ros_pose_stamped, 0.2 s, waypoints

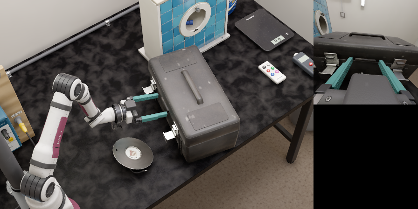R 512 117 898, 94 -25 -22, -25 -97 0, 80. Camera -39 -777 2301, 31 51 -80, 81 -58 -6
pose: {position: {x: 0.5124, y: 0.1167, z: 0.8981}, orientation: {x: 0.773, y: -0.101, z: 0.621, w: 0.079}}
gripper: {position: 0.0797}

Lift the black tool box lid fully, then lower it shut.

pose: {position: {x: 0.4887, y: 0.1224, z: 0.9103}, orientation: {x: 0.809, y: -0.104, z: 0.574, w: 0.074}}
gripper: {position: 0.0800}
